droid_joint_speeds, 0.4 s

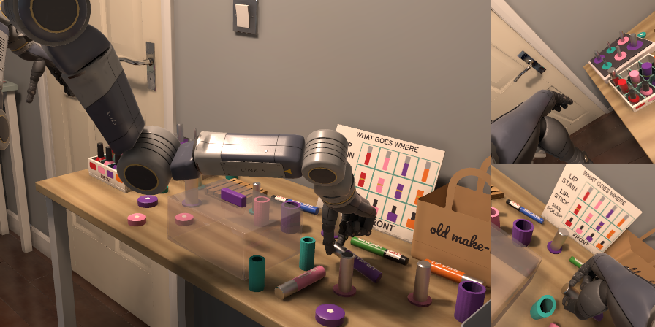R joints 16 33 48 72 12 -83 -64, 477 -461 44, 0 11 -99, 100 5 1, 10, tips 15 28 124, 15 62 126, 6 43 73, -10 40 65, -21 39 58. L joints 28 17 18 119 22 -107 -35, 382 377 192, 0 0 -100, -100 0 0, 96, tips 15 12 123, 21 -106 124, 4 -106 125, -13 -107 122, -28 -104 102. Torso joints 647. Base. Camera -341 -1016 539, 68 65 -33, 70 -72 2

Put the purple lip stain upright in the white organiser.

[-0.25, -0.05, -0.10, 0.61, -0.24, -0.06, 0.11, 0.92, 0.000, 0.000, 0.000, 0.000, 0.000, 0.000, 0.000, 0.000, 0.000, 0.000, 0.000, 0.000, 0.000, 0.000, 0.000, 0.00, -0.01, 0.00, 0.00, 0.00, 0.01, 0.00, 0.00, 0.000, 0.000, 0.000, 0.000, 0.000, 0.000, 0.000, 0.000, 0.000, 0.000, 0.000, 0.000, 0.000, 0.000, 0.000, 0.002, 0.000, 0.000, 0.000]
